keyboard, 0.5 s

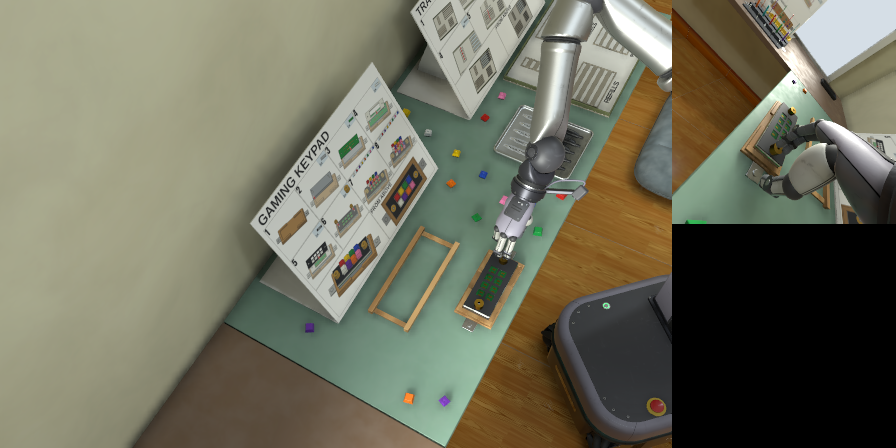R 220 1257 706, 0 100 0, -62 0 -78, 40, tips 12 13 104, 20 65 105, 5 66 105, -8 34 55. Base. Camera 1312, -9 85 52, 99 10 0

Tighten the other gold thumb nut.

> d1 f12 w2 e2
